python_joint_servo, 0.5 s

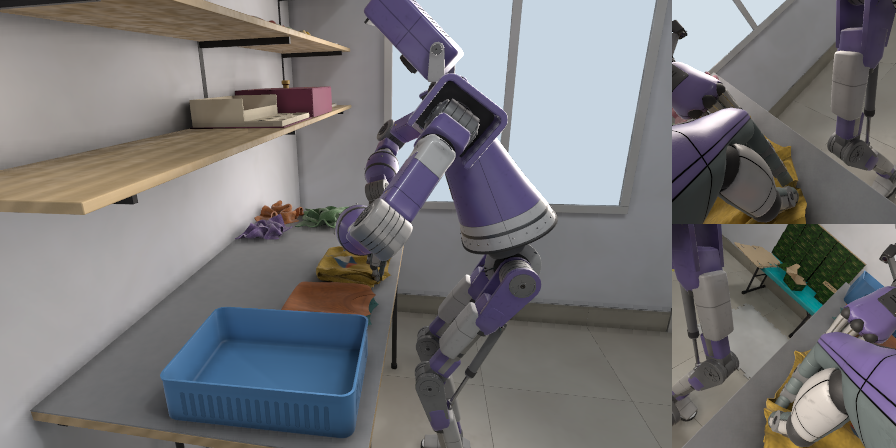R joints 88 55 -120 126 63 -27 -29, 227 -87 17, 0 1 -100, -21 98 1, 0, tips 17 39 123, 17 54 124, 6 45 63, -10 42 56. L joints 61 52 -84 123 71 -49 -48, 235 61 16, 0 -1 -100, 33 94 -1, 0, tips 16 -39 123, 16 -55 124, 7 -45 63, -10 -43 56. Torso joints 454. Base. Camera 112 1211 569, 20 -93 -32, -98 -20 -3
right.servo_j([1.540, 0.956, -2.089, 2.207, 1.095, -0.479, -0.499])
right.gripper.move(0.000)
right.move_thumb(0.017, 0.039, 0.123)
right.move_index(0.017, 0.054, 0.124)
right.move_middle(0.006, 0.045, 0.063)
right.move_ring(-0.010, 0.042, 0.056)
left.servo_j([1.062, 0.900, -1.473, 2.138, 1.232, -0.855, -0.835])
left.gripper.move(0.000)
left.move_thumb(0.016, -0.039, 0.123)
left.move_index(0.016, -0.055, 0.124)
left.move_middle(0.007, -0.045, 0.063)
left.move_ring(-0.010, -0.043, 0.056)
torso.move(0.454)
base.move(0.000, 0.000, 0.000)

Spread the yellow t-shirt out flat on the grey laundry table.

right.servo_j([1.554, 0.960, -2.076, 2.232, 1.099, -0.499, -0.480])
right.move_thumb(0.017, 0.053, 0.118)
right.move_index(0.019, 0.043, 0.120)
right.move_middle(0.006, 0.045, 0.062)
right.move_ring(-0.011, 0.043, 0.056)
left.servo_j([1.090, 0.909, -1.485, 2.177, 1.205, -0.854, -0.765])
left.move_thumb(0.017, -0.052, 0.118)
left.move_index(0.018, -0.044, 0.119)
